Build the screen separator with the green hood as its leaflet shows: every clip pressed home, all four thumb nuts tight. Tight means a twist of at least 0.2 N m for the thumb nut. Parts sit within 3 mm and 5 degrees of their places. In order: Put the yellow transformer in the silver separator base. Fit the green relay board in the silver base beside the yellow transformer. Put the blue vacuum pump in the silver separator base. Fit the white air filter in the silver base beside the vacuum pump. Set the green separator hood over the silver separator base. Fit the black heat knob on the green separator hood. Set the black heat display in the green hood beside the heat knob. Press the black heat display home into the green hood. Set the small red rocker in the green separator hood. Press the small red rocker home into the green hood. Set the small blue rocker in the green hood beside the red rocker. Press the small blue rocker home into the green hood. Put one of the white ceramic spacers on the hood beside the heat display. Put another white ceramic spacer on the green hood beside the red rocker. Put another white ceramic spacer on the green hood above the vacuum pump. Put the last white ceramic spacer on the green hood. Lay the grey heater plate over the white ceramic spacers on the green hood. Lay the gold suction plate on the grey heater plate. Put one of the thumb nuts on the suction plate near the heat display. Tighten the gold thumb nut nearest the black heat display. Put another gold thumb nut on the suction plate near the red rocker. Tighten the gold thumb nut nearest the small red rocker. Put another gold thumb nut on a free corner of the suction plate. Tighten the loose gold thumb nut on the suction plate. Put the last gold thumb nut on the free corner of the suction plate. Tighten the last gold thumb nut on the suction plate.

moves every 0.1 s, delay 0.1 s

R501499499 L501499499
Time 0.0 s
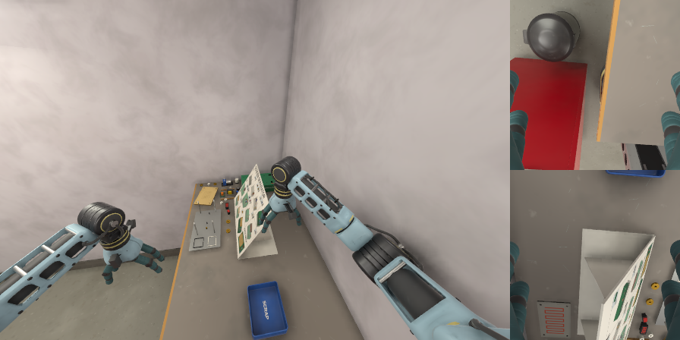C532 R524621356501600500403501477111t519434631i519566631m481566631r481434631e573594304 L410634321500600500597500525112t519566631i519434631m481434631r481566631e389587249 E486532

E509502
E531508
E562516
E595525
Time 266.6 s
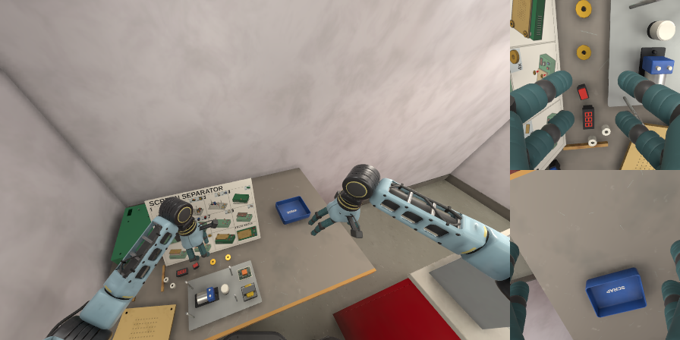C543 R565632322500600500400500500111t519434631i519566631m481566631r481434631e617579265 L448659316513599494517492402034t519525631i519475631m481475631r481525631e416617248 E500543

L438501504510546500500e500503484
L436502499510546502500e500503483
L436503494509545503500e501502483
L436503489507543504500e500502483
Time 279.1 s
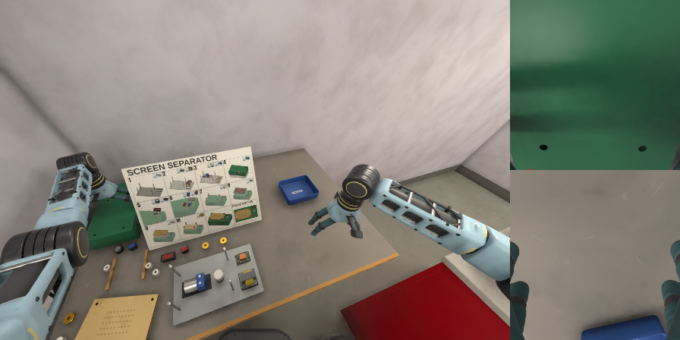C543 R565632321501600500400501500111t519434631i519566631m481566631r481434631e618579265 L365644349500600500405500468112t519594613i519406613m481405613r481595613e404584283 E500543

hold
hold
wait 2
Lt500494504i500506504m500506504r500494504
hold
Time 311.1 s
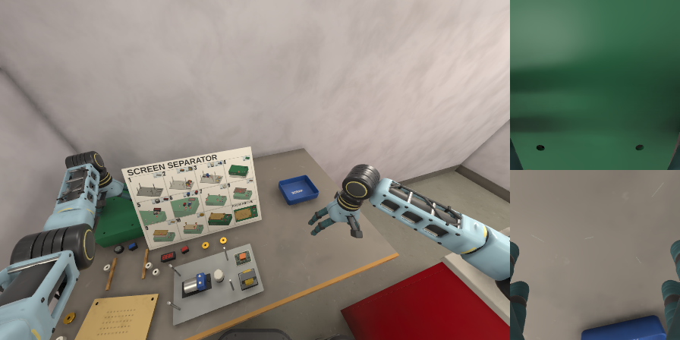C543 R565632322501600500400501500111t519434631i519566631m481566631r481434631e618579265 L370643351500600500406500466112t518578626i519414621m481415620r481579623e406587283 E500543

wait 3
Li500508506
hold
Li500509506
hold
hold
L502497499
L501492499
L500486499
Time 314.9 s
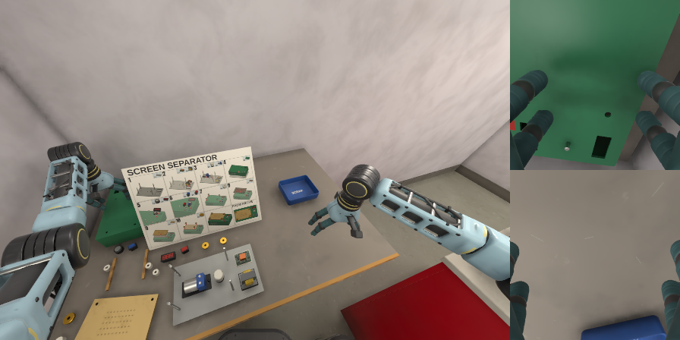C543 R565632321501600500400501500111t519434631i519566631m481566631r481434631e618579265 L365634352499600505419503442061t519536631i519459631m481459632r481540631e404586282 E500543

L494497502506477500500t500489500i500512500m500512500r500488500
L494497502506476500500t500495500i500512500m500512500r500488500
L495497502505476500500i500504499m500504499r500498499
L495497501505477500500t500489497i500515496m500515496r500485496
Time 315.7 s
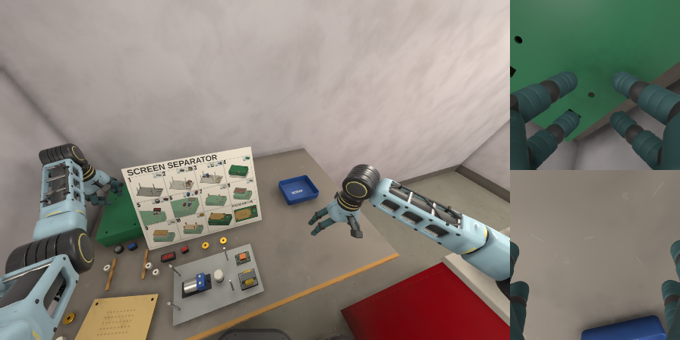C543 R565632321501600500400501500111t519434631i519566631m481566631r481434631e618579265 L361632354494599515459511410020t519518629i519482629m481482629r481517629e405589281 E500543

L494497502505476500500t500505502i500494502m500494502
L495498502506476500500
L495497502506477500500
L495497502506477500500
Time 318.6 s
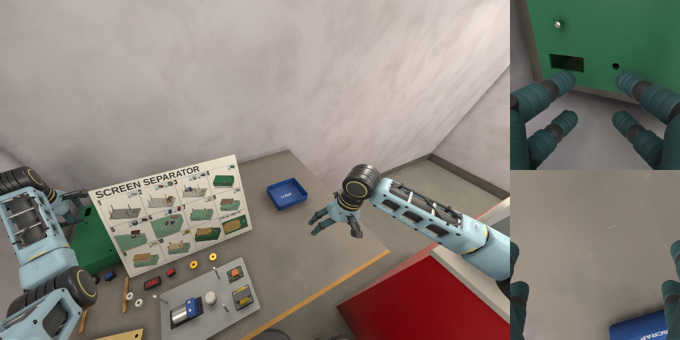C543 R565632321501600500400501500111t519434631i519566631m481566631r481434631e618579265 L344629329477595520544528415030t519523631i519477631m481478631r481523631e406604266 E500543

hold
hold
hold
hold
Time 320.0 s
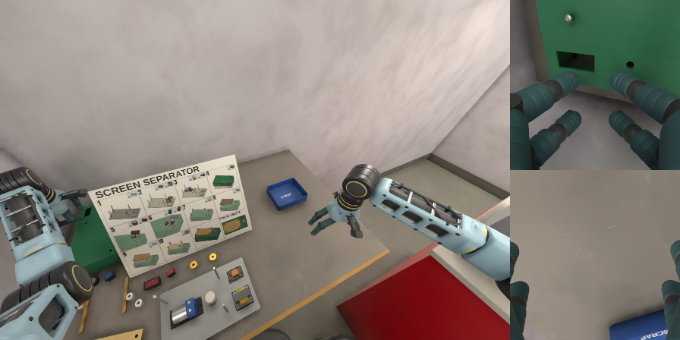C543 R565632322501600500400501500111t519434631i519566631m481566631r481434631e618579265 L340632334479595522544529415020t519518631i519481631m481482631r481519631e404599270 E500543

L486507519504500499500t500497499i500504499m500504499r500497499
L487506518t500493498i500510497m500510497r500490497
L491504513503500500500t500504501i500495502m500495502r500504502
hold
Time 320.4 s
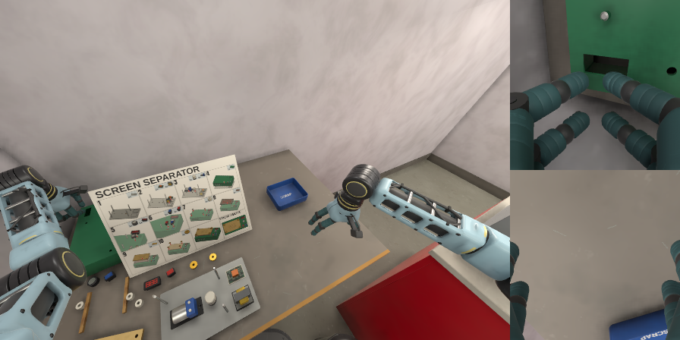C543 R565632322501600500400501500111t519434631i519566631m481566631r481434631e618579265 L336634340480595525545531416009t519513629i519488629m481488629r481513629e401594273 E500543

Lt500505502
Li500497501
Lr500501501
hold
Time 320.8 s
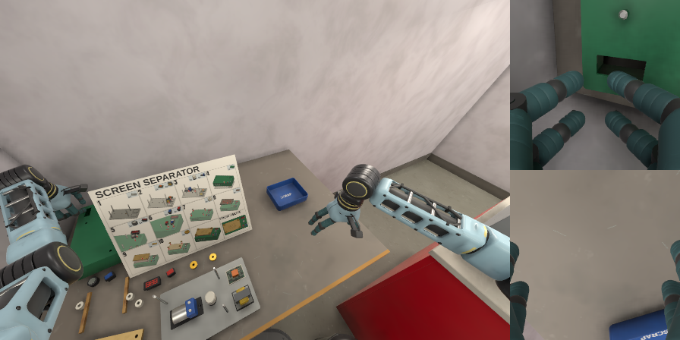C543 R565632322501600500400501500111t519434631i519566631m481566631r481434631e618579265 L334635342480594526545533417018t519517631i519483631m481483631r481517631e401592274 E500543

hold
hold
L500499500
hold
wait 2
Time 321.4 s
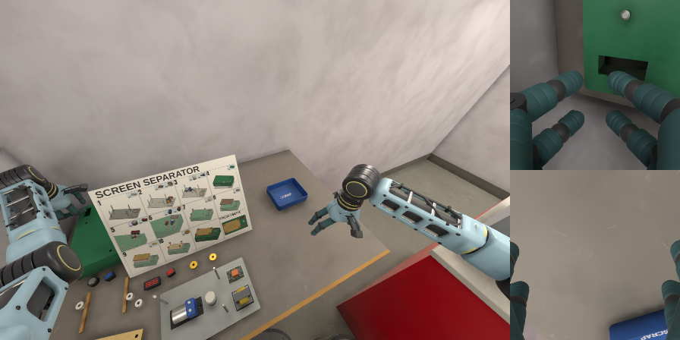C543 R565632322501600500400501500111t519434631i519566631m481566631r481434631e618579265 L334635342480594526545533417018t519517631i519483631m481483631r481517631e401591275 E500543

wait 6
L501500499
L502502501
L502504502
L502505502
L502506502
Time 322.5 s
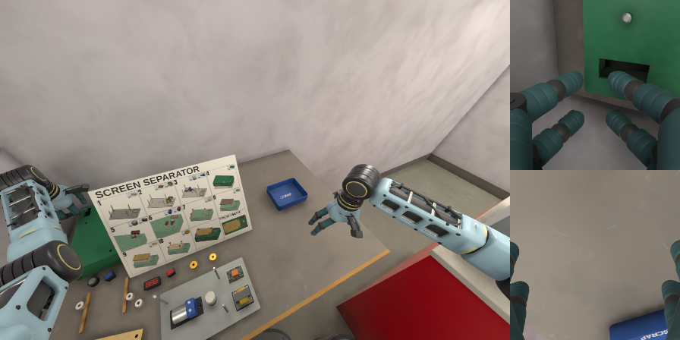C543 R565632322501600500400501500111t519434631i519566631m481566631r481434631e618579265 L334636343480594526545533417018t519517631i519483631m481483631r481517631e401591275 E500543

L502506502
L501506502
L500506501
L499506501
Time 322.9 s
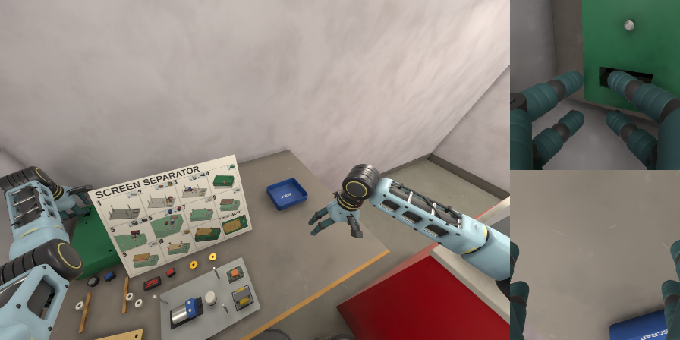C543 R565632322501600500400501500111t519434631i519566631m481566631r481434631e618579265 L335639344480594526545533417018t519517631i519483631m481483631r481517631e401590276 E500543

L499505502
L499504502
L499504503
L499504503
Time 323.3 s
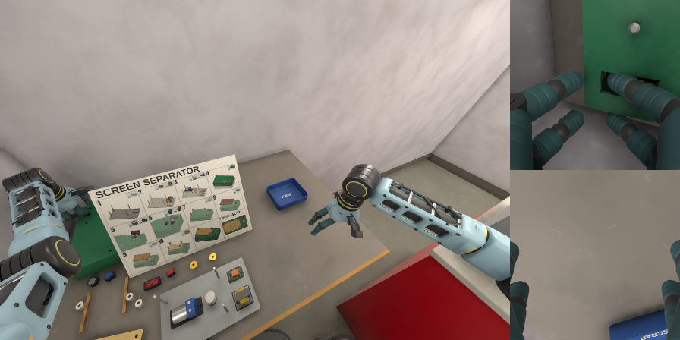C543 R565632322501600500400501500111t519434631i519566631m481566631r481434631e618579265 L334640345480594526545533417018t519517631i519483631m481483631r481517631e400589276 E500543

L499504503
L499505504
L499506504
L499506504
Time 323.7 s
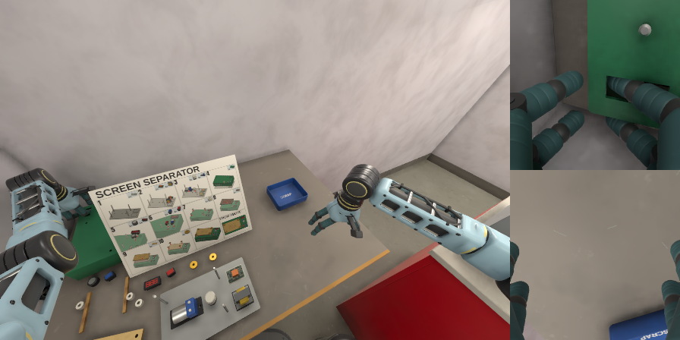C543 R565632322501600500400501500111t519434631i519566631m481566631r481434631e618579265 L333642346480594526544533417018t519517631i519483631m481483631r481517631e399586278 E500543

L499505503
L499504502
L500503501
hold
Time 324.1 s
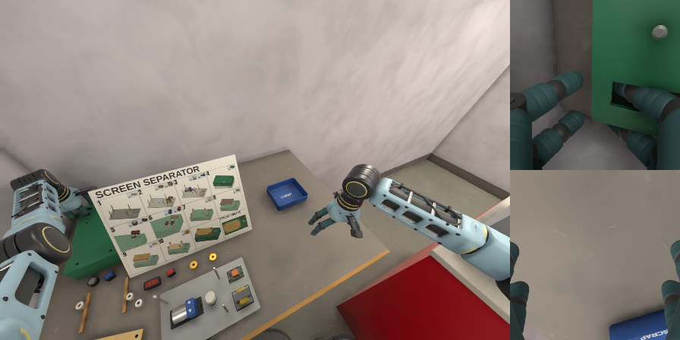C543 R565632322501600500400501500111t519434631i519566631m481566631r481434631e618579265 L332644348480594526544533417018t519517631i519483631m481483631r481517631e398581280 E500543

hold
hold
Lt500500499
L501499499500500500500
hold
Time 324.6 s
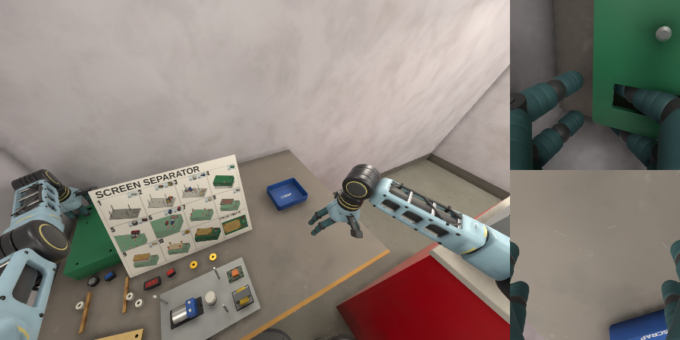C543 R566632322501600500400501500111t519434631i519566631m481566631r481434631e618579265 L332645348480594526544533417018t519517631i519483631m481483631r481517631e398580280 E500543

L502499498t500496500i500504500m500504500r500495500
L503499495498500499500t500497501
L504500493497500499500t500497501i500504500m500504500r500494500
L505501491496500498500t500496500i500504500m500504500r500494500
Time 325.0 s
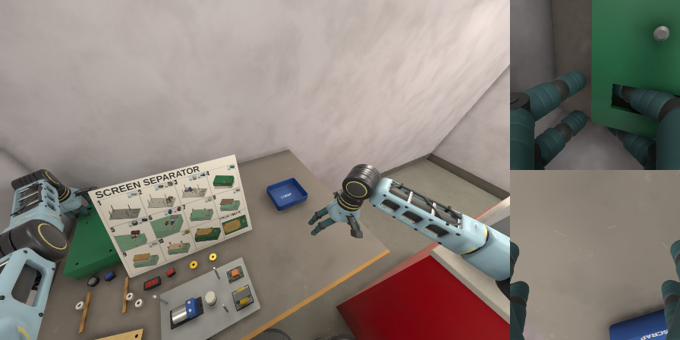C543 R565632322501600500400501500111t519434631i519566631m481566631r481434631e618579265 L333645347481595525544531416011t519514631i519487631m481487631r481513631e398580280 E500543

L505501491496500498500t500495500i500504500m500504500r500495500
Lt500495500i500504500m500504500r500494500
L503500495t500496500i500502500m500504500r500494499
Lt500495500i500500499m500504500r500496500
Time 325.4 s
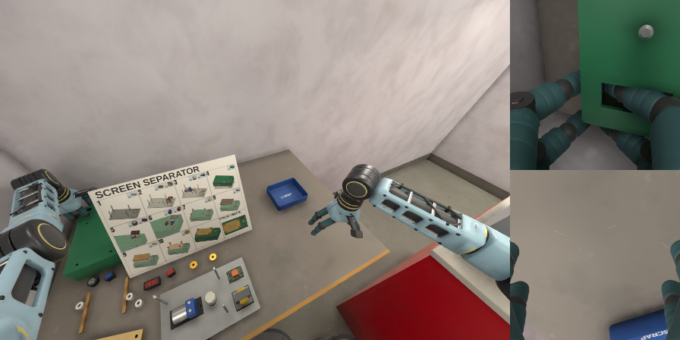C543 R565632321501600500400501500111t519434631i519566631m481566631r481434631e618579265 L334645345482596522545528415004t519509631i519488631m481490631r481507631e398580280 E500543

Li500500499m500504500
Lt500495498i500511496m500508496r500491496
Lt500486492i500528486m500524486r500475485
Lt500478484i500540473m500536473r500464471
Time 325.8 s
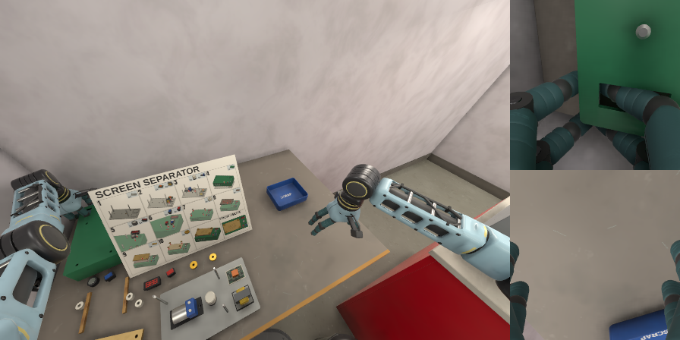C543 R566632321501600500400501500111t519434631i519566631m481566631r481434631e618579265 L334646345483596522545527415000t519504630i519489631m481493631r481505631e398580280 E500543

Li500537474
Lt500484490i500529482m500527482r500472480
Lt500490495i500521489m500519489r500480488
Lt500491495i500519490m500518490r500481489
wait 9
L502494497499500500500
L503490496499501499500
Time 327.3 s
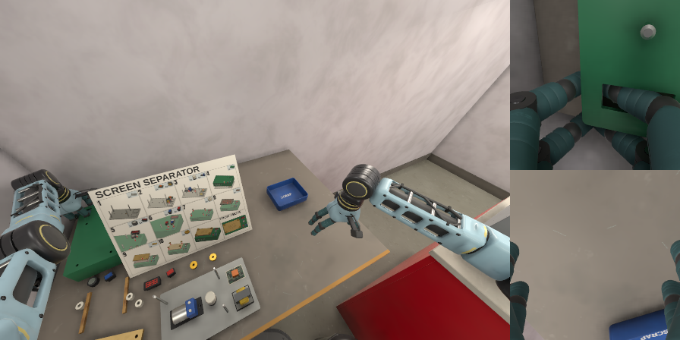C543 R566632321501600500400501500111t519434631i519566631m481566631r481434631e618579265 L334646345483596521545527415000t519504629i519490631m481493630r481504631e398580279 E500543

L503487496
L502486496499502499500
L502486497
L503486497498502499500
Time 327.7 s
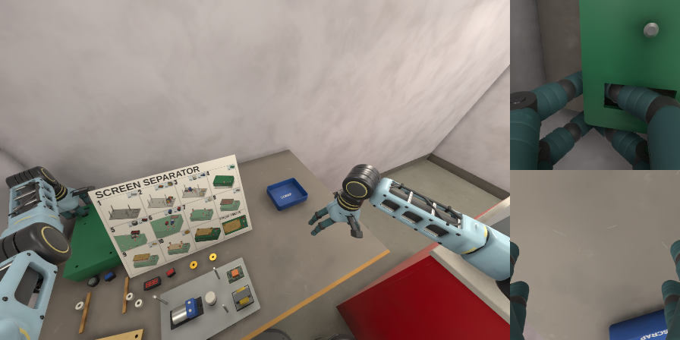C543 R566632321501600500400501500111t519434631i519566631m481566631r481434631e618579265 L334642344484597520544525414000t519504629i519491630m481493630r481504631e398581279 E500543

L503486497
L503487496498502499500t500488494i500521488m500520488r500479487
L502490497t500486492i500525485m500524484r500475483
L502493497t500483490i500529482m500528481r500472480
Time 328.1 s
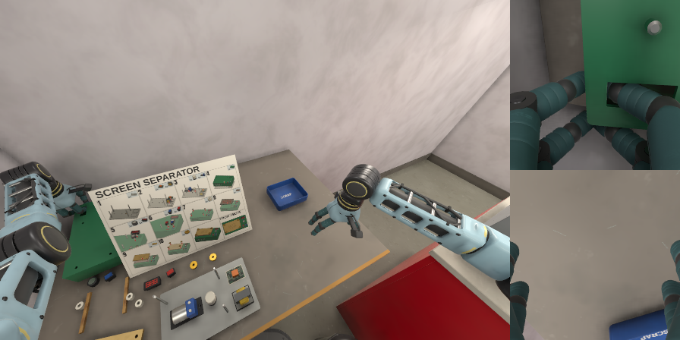C543 R566632321501600500400501500111t519434631i519566631m481566631r481434631e618579265 L335638344485597519543523413000t519504629i519491630m481494630r481504631e398581279 E500543

Lt500480488i500532478m500531478r500468476
Lt500478486i500535474m500534474r500466472
Lt500476484i500538471m500537470r500463468
hold
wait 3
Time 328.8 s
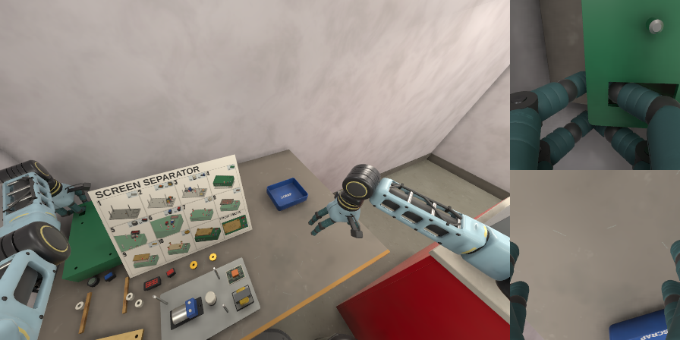C543 R566632321501600500400501500111t519434631i519566631m481566631r481434631e618579265 L335638344485597518542523412000t519504629i519492630m481494630r481503630e398581279 E500543

L502498498
L502498497
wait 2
L502498498
hold
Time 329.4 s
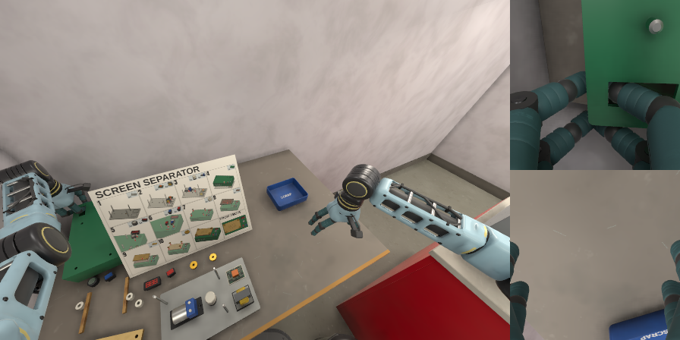C543 R566632321501600500400501500111t519434631i519566631m481566631r481434631e618579265 L335638343485597518542523412000t519504629i519492630m481494630r481503630e398582279 E500543

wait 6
L502494497500501500500
L501491496499502499500
L501487495498503499500
L500484494497504499500
